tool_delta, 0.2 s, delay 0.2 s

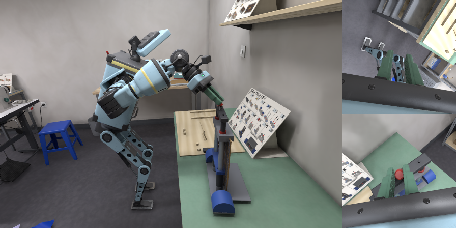R 163 228 613, 65 66 -37, -50 1 -86, 17. L -72 469 1704, 21 81 -54, 30 -58 -75, 23. Base. Camera 1403, -3 40 91, 100 7 0

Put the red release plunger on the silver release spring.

R500501505500500500484
